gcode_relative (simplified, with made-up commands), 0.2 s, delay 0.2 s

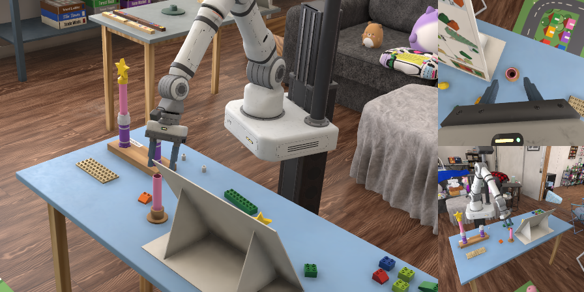R 571 304 170, 27 28 -92, 72 -70 0, 55. Camera 1112 1711 1035, -40 -79 -47, -90 44 5

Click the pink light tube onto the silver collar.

G91 G1 X6.1 Y5.3 Z-18.9
